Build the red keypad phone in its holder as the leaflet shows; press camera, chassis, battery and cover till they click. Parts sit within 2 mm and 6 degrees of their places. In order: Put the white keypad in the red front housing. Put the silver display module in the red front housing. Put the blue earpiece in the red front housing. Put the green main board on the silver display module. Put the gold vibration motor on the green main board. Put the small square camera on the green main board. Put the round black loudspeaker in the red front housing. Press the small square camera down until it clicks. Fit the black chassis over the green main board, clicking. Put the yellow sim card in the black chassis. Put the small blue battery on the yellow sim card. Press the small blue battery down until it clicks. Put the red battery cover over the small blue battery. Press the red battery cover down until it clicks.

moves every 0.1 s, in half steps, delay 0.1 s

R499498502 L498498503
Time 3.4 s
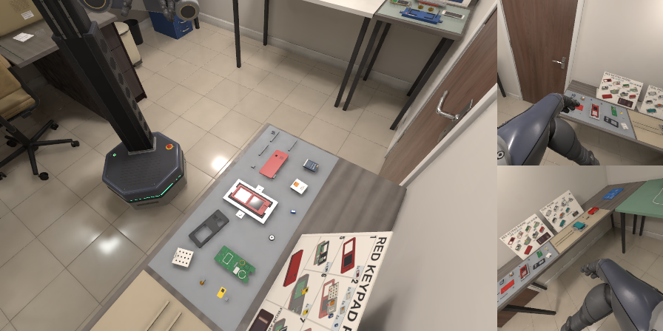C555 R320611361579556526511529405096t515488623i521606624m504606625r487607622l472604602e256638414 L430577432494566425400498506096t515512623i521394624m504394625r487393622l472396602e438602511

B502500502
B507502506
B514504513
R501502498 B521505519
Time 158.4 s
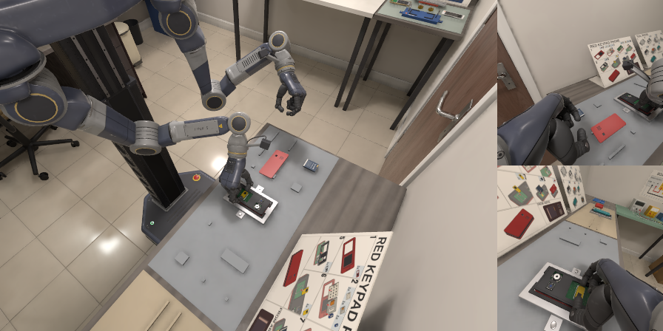C555 R495678346530593479444500417011t518528606i518564607m507544568r490541561l479541555e418645379 L529649409476585453432520571006t518468606i518438608m506457574r490460566l479461559e463654441

Ri500499500
Rt499500500i500499500
Rt500498500i500502500
Rt500497501i500503500
Rt500497500
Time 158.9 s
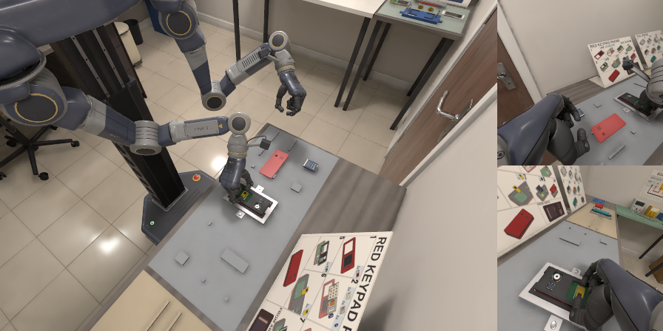C555 R495678346530593479444500417012t518527605i518564607m507544568r490541561l479541555e418645379 L529649409476585453432520571006t518468606i518438608m506457574r490460566l479461559e463654441

hold
R497496501t499497500i499502500
R497488501i499503501
R498480499498500499500
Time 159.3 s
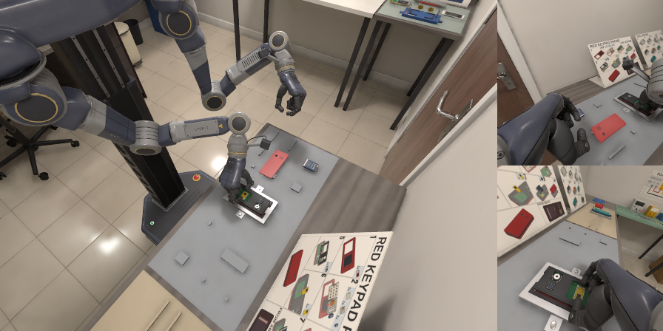C555 R495678346530593479444500417016t517525605i517567607m507544568r490541561l479541555e418645379 L529649409476585453432520571006t518468606i518438608m506457574r490460566l479461559e463654441

R497474498t500501501m500500502r500500502l500500501
R496480499m500499504r500499503l500499503
R497490501m500499505
Rr500500502l501499503
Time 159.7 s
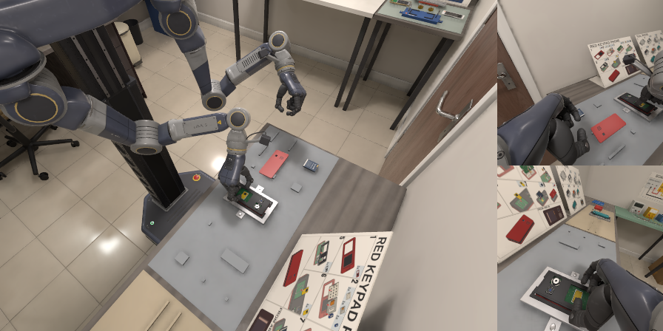C555 R495674346531593479445499417016t517525606i517569608m507544571r490540563l478540557e418644379 L529649409476585453432520571006t518468606i518438608m506457574r490460566l479461559e463654441

Rm500500502r500500502l500500501
Rr500500502l500500501
R497494498500498500500l500500501 L504502491501498498500t499509500i499492500
R495482497500494500500 L515506474507494497500t498516503i497483501
R492474494498486499500 L529514454514490497500i497484502
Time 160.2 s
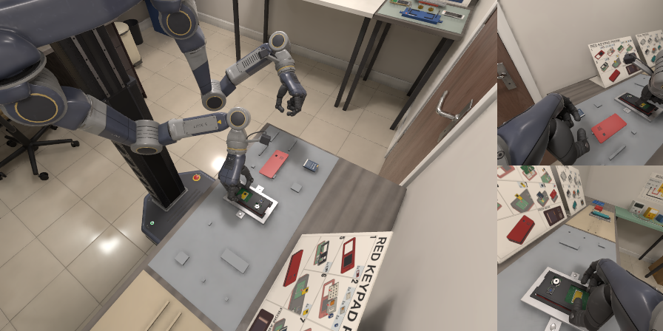C555 R495673346531593479445499416015t517525606i517569608m506543574r490540565l478539559e419644379 L530650408477585453432521570008t518470606i518436608m506457574r490460566l479461559e463654441

R487474487496476499500 L542524439518488495500t498510502
R482476480496468499500 L547536431521484495500
R478474475496466499500 L550544427523482494500t500502500i500499500
R473474472496466499500 L549550429523484494500
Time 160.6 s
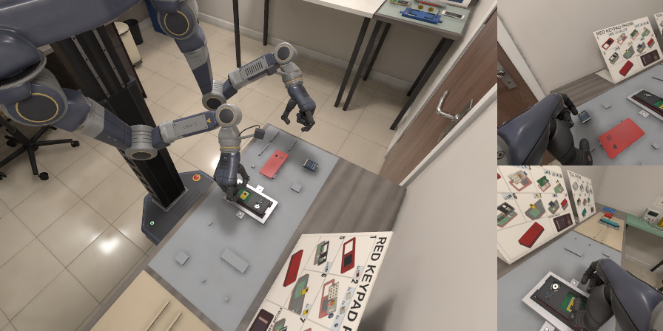C555 R493668344534592483460498408015t517525606i517569608m506543574r490540566l479539560e413648375 L539656396482591462426513566031t515485609i515421610m506457574r490460566l479461559e466654440

R473476469495466497500 L545556434523484494500
R472480466495464497500 L540558442522484496500
R469480464495464497500 L532554454519484496500
R467480463495466497500 L521548466517486497500e513494495
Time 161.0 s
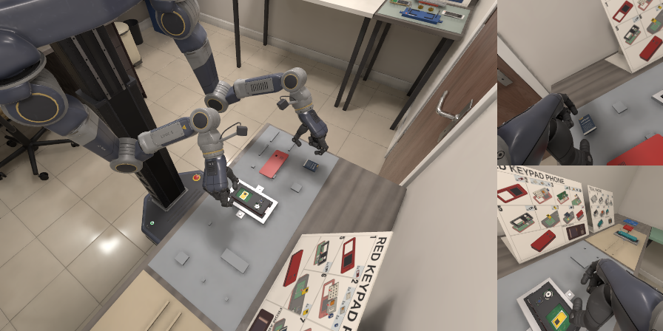C555 R488663337539591489486495401015t517525606i517569608m506543574r490540566l479539560e401653366 L549668382488597477419504559032t516486609i515420609m506457574r490460566l479461559e471653437

R466482462497466498500 L512540479514490497500
R465482459497466498500 L507526490509494497500
R465482459496466495500 L501510496
R465484459496466495500
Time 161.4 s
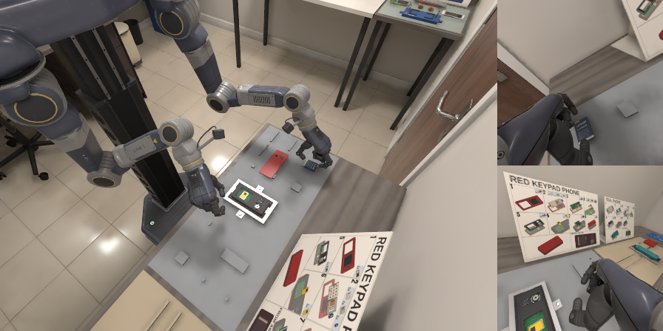C555 R481659329543590498513492401015t517525606i517569608m506543574r490540566l479539560e388656355 L553677377491599487415499553032t516486609i515420609m506457574r490460566l479461559e473652436

R463486458498464496500
R463486458498464496500e431486463
R464486456498466496500e435482468
R464486456498466496500e441482477
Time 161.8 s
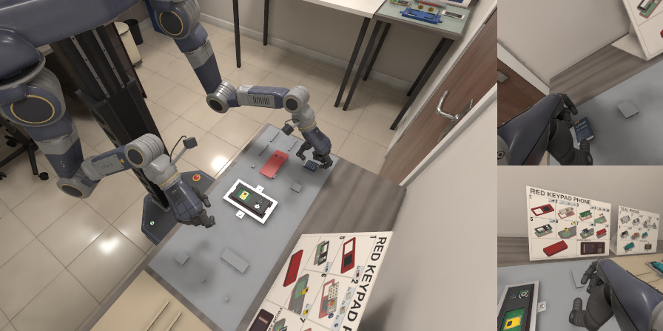C555 R473655320544589508539489408015t517525606i517569608m506543574r490540566l479539560e372654346 L553677377492599487415500552032t516486609i515420609m506457574r490460566l479461559e473652436

R463488458499466494500e444480483
R463488458499464494500
R463490458499464494500
R463492458499464494500e456472462
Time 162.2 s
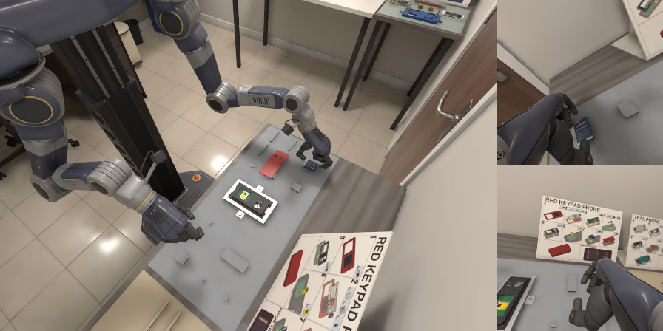C555 R465653310544588518561486422015t517525606i517569608m506543574r490540566l479539560e360649342 L553677377492599487415500552032t516486609i515420609m506457574r490460566l479461559e473652436

R463492458499464494500e455466450
R466490457502466494500e460462448
R468492459502468494500e469462450
R470492462502470494500
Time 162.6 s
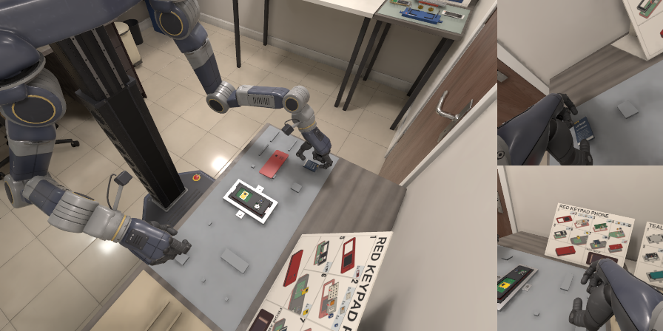C555 R457651301540587529579483441015t517525606i517569608m506543574r490540566l479539560e351642332 L553677377492599487415500552032t516486609i515420609m506457574r490460566l479461559e473652436

R473494469501472496500
R479494478501478496500
R485496483501484496500 L499500502
R490498490499488497500
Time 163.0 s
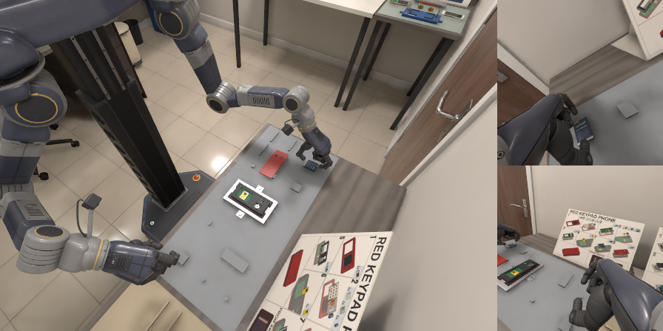C555 R452649294537585538589480459015t517525606i517569608m506543574r490540566l479539560e347636324 L553677377492599487415500552032t516486609i515420609m506457574r490460566l479461559e473652436

R495498497
hold
hold
hold
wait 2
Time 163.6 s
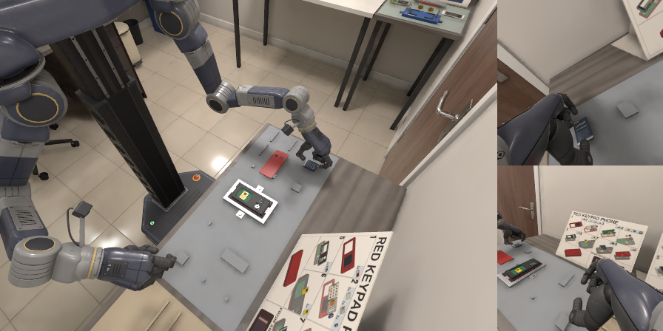C555 R450649292536585540591479463015t517525606i517569608m506543574r490540566l479539560e347635322 L553677377492599487415500552032t516486609i515420609m506457574r490460566l479461559e472652436

R499498504 L499500504
hold
hold
hold
L501508503
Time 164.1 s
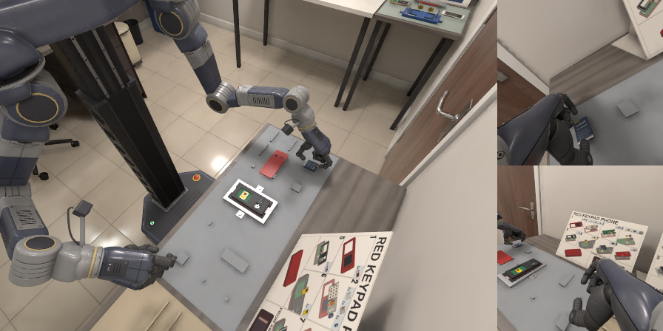C555 R450649292536585540591479463015t517525606i517569608m506543574r490540566l479539560e347635322 L553677377492599487415500552032t516486609i515420609m506457574r490460566l479461559e472652436

L501520506499502502500
L501522506
L501518503
hold
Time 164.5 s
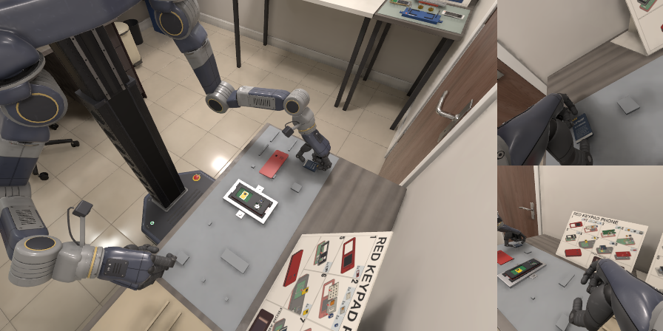C555 R450649292536585540591479463015t517525606i517569608m506543574r490540566l479539560e347635322 L554681378491599487415499553032t516486609i515420609m506457574r490460566l479461559e472652436

L499502502
hold
Lt501496498i501505498
hold
hold
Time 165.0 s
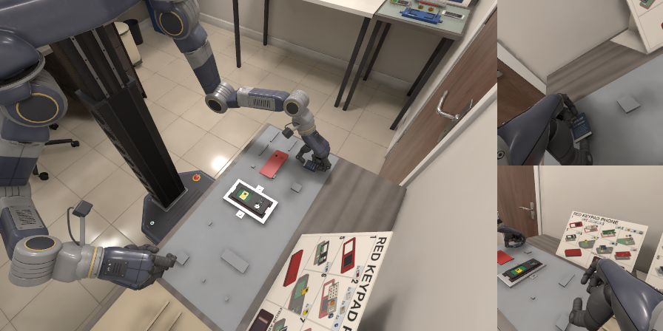C555 R450649292536585540591479463015t517525606i517569608m506543574r490540566l479539560e347635322 L554682378491599487415499553029t516484608i516423608m506457574r490460566l479461559e471652436

Lt500497499i501505500
Lt500495499
Lt500499500i500501500
Lt500497499i500502498m500500498r500500499
Lt500496499i500504498m500500497r500500497l500499498
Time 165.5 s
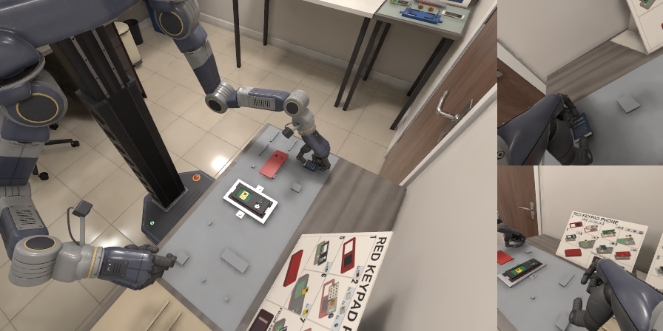C555 R450649292536585540591479463015t517525606i517569608m506543574r490540566l479539560e347635322 L554682378491599487415500553025t517481607i517426608m506457574r490460566l479461559e471652436

L497492501m500500497
L497478501t500495499i501505499m500500497r500500497l501500497
L486466493m500500497r500500497l501500498
L465458483497502501500t500494499i501506499m500500497l501499498
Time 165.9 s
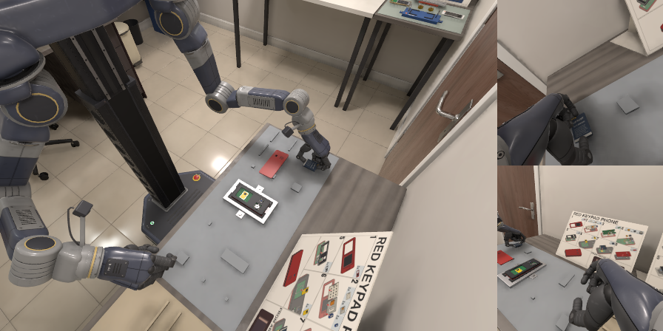C555 R450649292536585540591479463015t517525606i517569608m506543574r490540566l479539560e347635322 L553680378491599487415499553025t516481607i516426607m507456571r490460563l479461557e472652436

L444460472m500500497r500500497l500500498
L428464460497502501500
L418474456496502499500m500500497r500500497l500500498
L417480455
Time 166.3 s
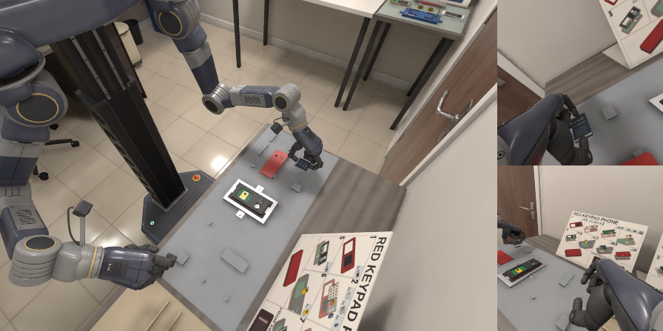C555 R450649292536585540591479463015t517525606i517569608m506543574r490540566l479539560e347635322 L542672372491598485416500554025t516481607i517426608m507456568r491460560l479461554e468653436

L417486455496502502500m500500497r499499498l500499498
L415492454496502502500
L415498454496500502500
L415500454494500501500t501494498m500499498r500499499l500499499
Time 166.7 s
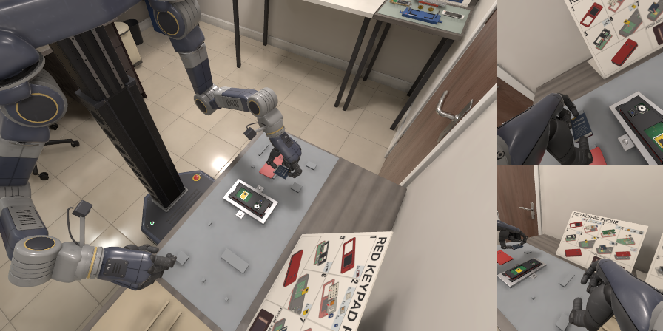C555 R450649292536585540591479463015t517525606i517569608m506543574r490540566l479539560e347635322 L523669361491598483416502555025t516481607i517426608m507456564r490459558l479460552e460655436

L418504456
L422510459497502501500
L431516463r500499499l500499499
L444522472496502502500
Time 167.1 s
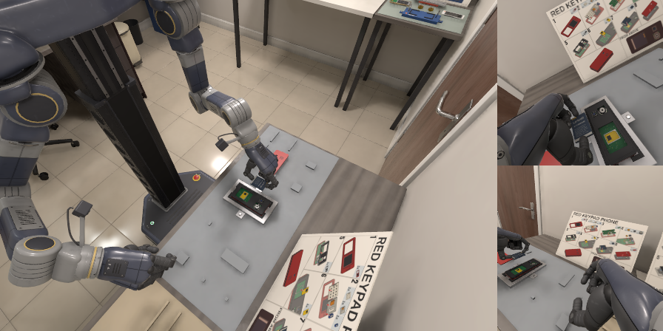C555 R450649292536585540591479463015t517525606i517569608m506543574r490540566l479539560e347635322 L505670351490597480417503555025t517481607i517426608m507455563r490458557l478459551e455656438

L460524480
L476526489497502501500
L488522497
L494508501498500499500
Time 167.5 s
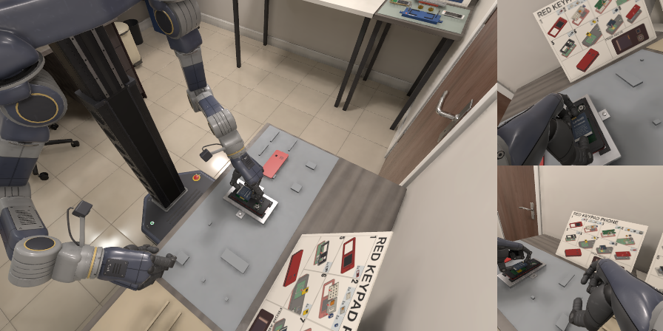C555 R450649292536585540591479463015t517525606i517569608m506543574r490540566l479539560e347635322 L496675346489597478417503556025t517481607i517426608m507455562r490457556l478458551e452656440

L499500502
hold
hold
hold
L499502504494498501500
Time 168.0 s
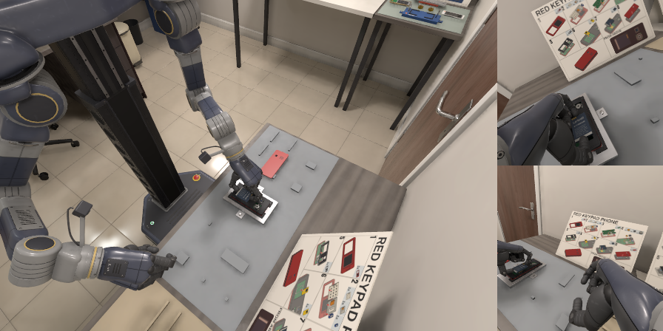C555 R450649292536585540591479463015t517525606i517569608m506543574r490540566l479539560e347635322 L495677346490597478417504556025t517481607i517426608m507455562r490457556l478458551e451656440

L498504506492498502500
L498502506
L500500507498500499500
L499500509501500498500
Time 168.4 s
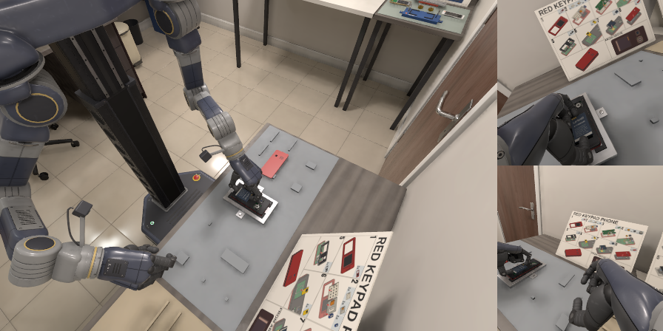C555 R450649292536585540591479463015t517525606i517569608m506543574r490540566l479539560e347635322 L495677346489596474417505555025t517481607i517426608m507455562r490457556l478458551e448656442

L497500508506500499500
L498502503513500499500
L500502500516500499500
L500500500
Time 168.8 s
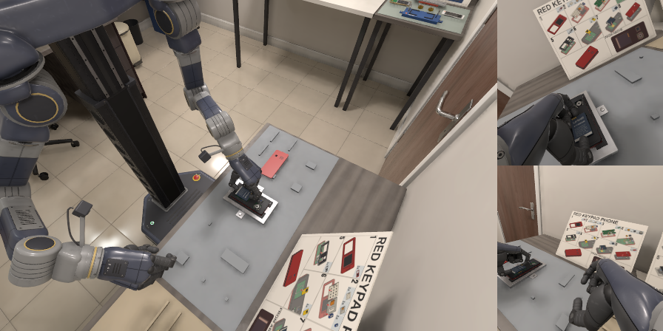C555 R450649292536585540591479463015t517525606i517569608m506543574r490540566l479539560e347635322 L495678347490597479417503555025t517481607i517425608m507455562r490457556l478458551e450656441

L500500500503500499500
L500500500
hold
hold
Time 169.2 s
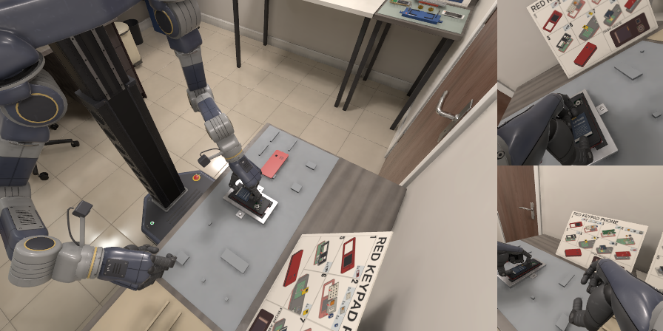C555 R450649292536585540591479463015t517525606i517569608m506543574r490540566l479539560e347635322 L495678347491598483417502555025t517481607i517425608m507455562r490457556l478458551e452656440

Lt500496499i501505498
Lt500499500i500502500
Lt500501500i500499500
Lt500502500i500497500
Lt499503501i500496500
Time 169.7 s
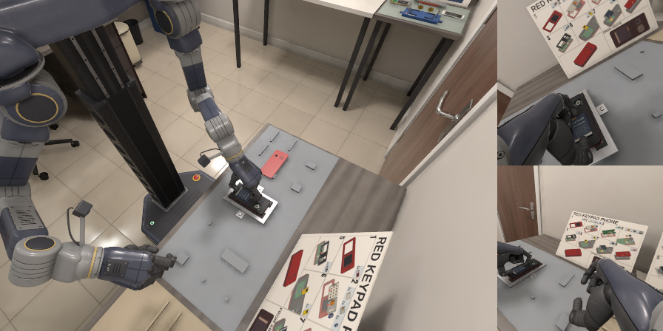C555 R450649292536585540591479463015t517525606i517569608m506543574r490540566l479539560e347635322 L495678347491598483417502555026t517481607i517425608m507455562r490457556l478458551e452656440

Lm500501504r500502502l500501501
Lt499501500m500502507r500502506l501502505
Lm500501507
L499498502t499501500r500499504
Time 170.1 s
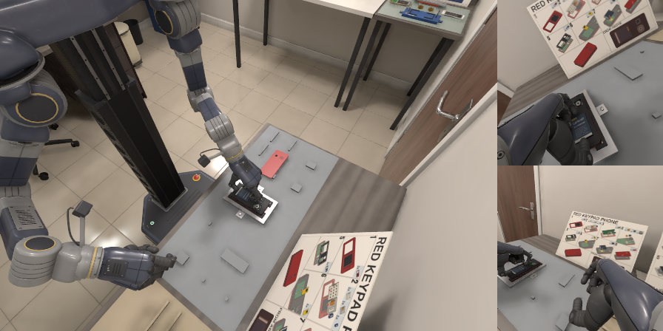C555 R450649292536585540591479463015t517525606i517569608m506543574r490540566l479539560e347635322 L495678347491598483417502555029t516484607i517422608m507457567r490460560l478460553e452656440

L499490502t500501500m500499502r500500502l500500502
L498482503t501496499i500504499m500500505r500500504l500501504
L499480504t501496499r500501504
L501482503t500495499
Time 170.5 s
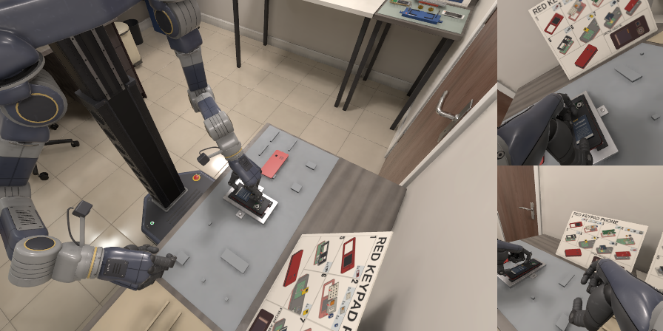C555 R450649292536585540591479463015t517525606i517569608m506543574r490540566l479539560e347635322 L495676347491598483417502555027t516483607i517423608m507457572r490460564l478461558e453656439

L499488502t500496500i500505500
L499496502i500505500
hold
Lt500498500i500505500
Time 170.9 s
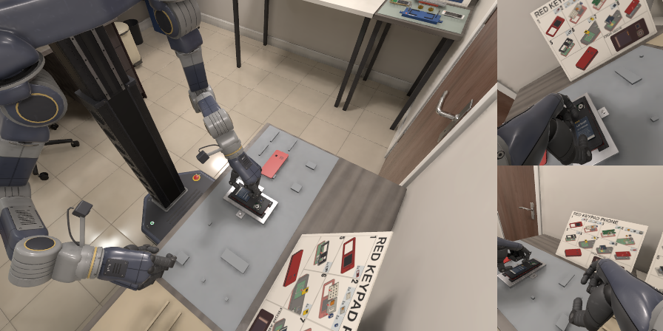C555 R450649292536585540591479463015t517525606i517569608m506543574r490540566l479539560e347635322 L495674347491598483417502555020t517478607i517429607m507457575r490460566l478461559e454656438

Li500505500
Lt501497500i501505500
Lt501497500i501505500
Lt501496500i501505500
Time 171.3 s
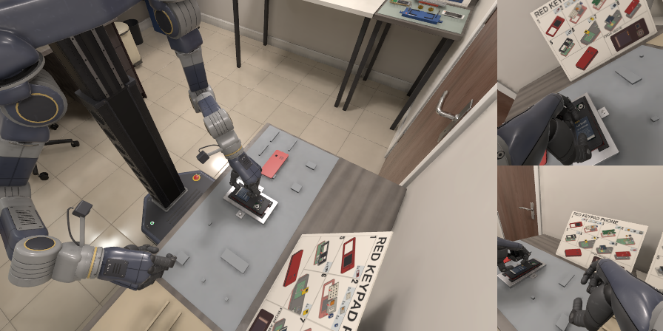C555 R450649292536585540591479463015t517525606i517569608m506543574r490540566l479539560e347635322 L495674347491598483417502555014t517475607i518435608m507457575r490460566l478461559e454656438

Lt500496500i500505500
Lt500496500i500505500
Lt500496500i500505500
Lt500496500i500505500
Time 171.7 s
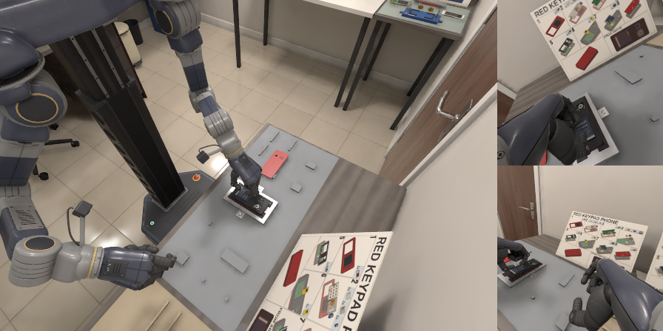C555 R450649292536585540591479463015t517525606i517569608m506543574r490540566l479539560e347635322 L495674347491598483417502555007t517471607i518441608m507457575r490460566l478461559e454656438

Lt500496500i500505500
Lt500496500i500505500
Lt500496500i500505500
Lt500496500i500504500
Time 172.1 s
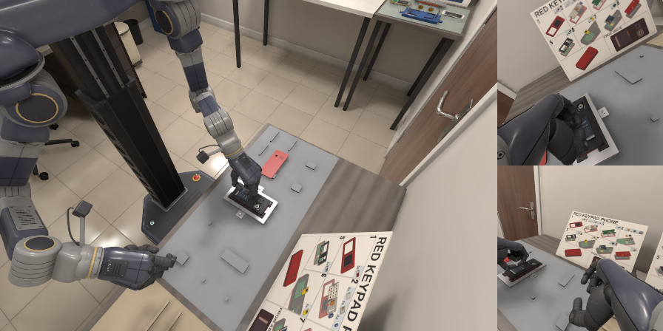C555 R450649292536585540591479463015t517525606i517569608m506543574r490540566l479539560e347635322 L495674347491598483417502555000t517466607i519446608m507457574r490460566l478461559e454656438

Lt500497500
L501502503505500496500t500496500
L501504503512500493500t500496499
L499506502515500493500t500495499
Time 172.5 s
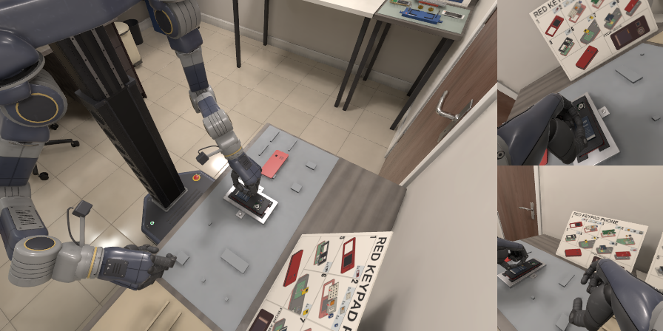C555 R450649292536585540591479463015t517525606i517569608m506543574r490540566l479539560e347635322 L495674347492599486417502555000t517462607i519449608m507457574r490460566l478461559e454656438

L499506502516500491500t500498498i500502498
L501506503516500491500t501498498i501503498m500500498r500500498l500500498
L499506502513500492500m500500497r500500497
L499508502508500496500m500500497l501500497
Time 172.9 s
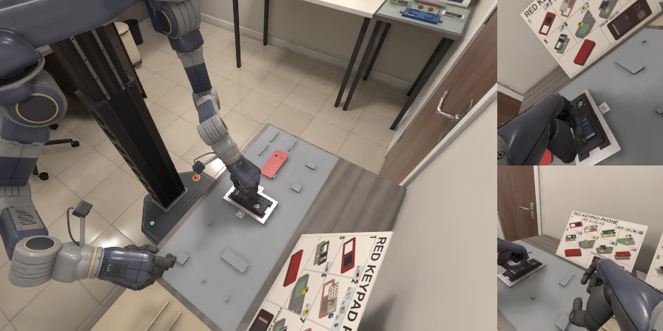C555 R450649292536585540591479463015t517525606i517569608m506543574r490540566l479539560e347635322 L496676347499600498417500556000t517461606i519449608m507457574r490460565l478461558e458655435

L499510502t500498499m500500497r500500497l501499498
L501512503i500502499m500500497r500499498
L499514504r500499498l500499499
L499514504m500499498
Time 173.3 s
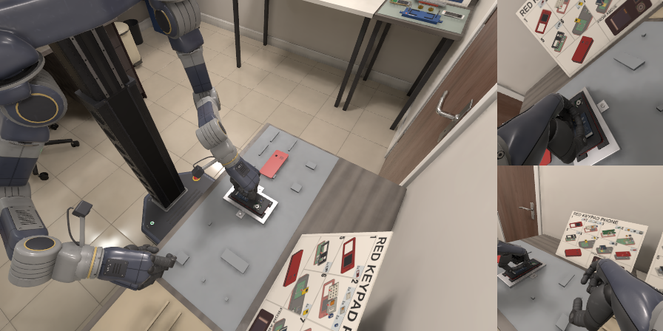C555 R450649292536585540591479463015t517525606i517569608m506543574r490540566l479539560e347635322 L496678347500600500417500556000t517461606i520450607m507457570r490459562l479460556e459655434

L499518504t501490495i501508495
L499522504t503482489i503516489r500500499l500500499
L498524503t504476484i504520484m500500497r500499498l500500498
Lr500500497
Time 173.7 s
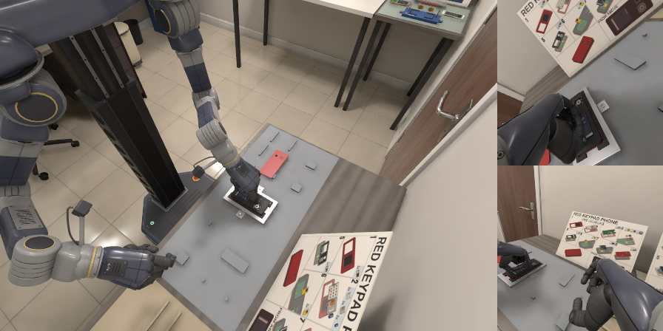C555 R450649293536585539591479463015t517525606i517569608m506543574r490540566l479539560e347635322 L496679347501600498417502555000t517460605i520451606m507456568r490459561l479460555e458655435

Lt504477485m500500497l500499498
L497516505m500500497r499499497l500499498
L497508505m500499498
L498498503m500499498l500499498
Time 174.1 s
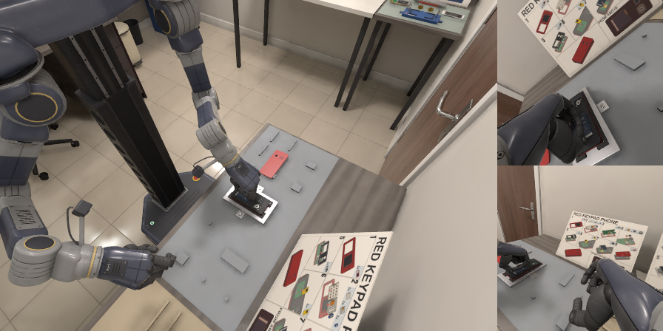C555 R450649292536585540591479463015t517525606i517569608m506543574r490540566l479539560e347635322 L496678347501600498417501556000t517460605i520450606m507456564r490458557l478459552e458655435

R501498503 L498488503t504478484r500499499
L498474503t505477483i505520483r500499499
R498498503500500500500 L498468503
R498498503 L499478504
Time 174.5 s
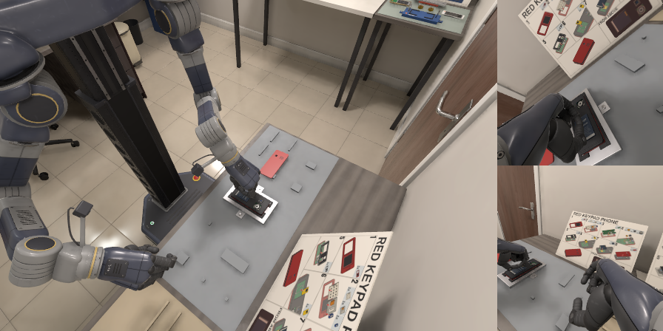C555 R450649292536585540591479463015t517525606i517569608m506543574r490540566l479539560e347635322 L495675347500600500417500556000t517459606i520450607m507455563r490457556l478458551e459655434

L501490503t504478484i504519484
Lt504479484
Lt504482487i504516487m500499498r500499498l500499499
Lt503487491i503512491m500499497l500499498
